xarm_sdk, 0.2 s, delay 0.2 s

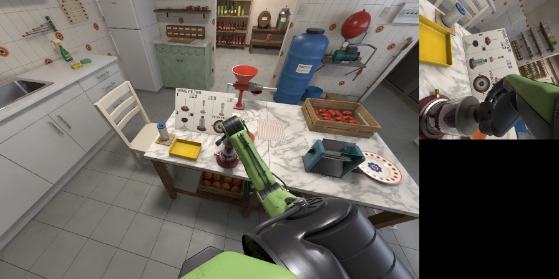R 549 -370 1024, 0 -47 -88, 100 -3 1, 35, tips 15 22 124, 24 73 125, 6 72 125, -10 42 57. Base. Camera 122 -36 1566, 61 -30 -74, -44 -90 0
arm.set_servo_cartesian([548.7, -369.7, 1024.4, 179.1, 27.9, 88.0])
arm.set_gripper_position(310)
arm.move_thumb(15.3, 22.2, 124.3)
arm.move_index(23.9, 72.5, 125.1)
arm.move_middle(6.0, 71.9, 125.3)
arm.move_ring(-9.7, 41.6, 56.6)
base.move(0.0, 0.0, 0.0)

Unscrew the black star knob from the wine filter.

arm.set_servo_cartesian([546.5, -367.1, 1022.9, 179.5, 49.8, 114.2])
arm.set_gripper_position(193)
arm.move_thumb(15.0, 23.5, 124.3)
arm.move_index(23.6, 72.0, 125.1)
arm.move_middle(6.0, 71.8, 125.5)
arm.move_ring(-9.7, 42.4, 55.7)
base.move(0.1, 0.0, 0.0)
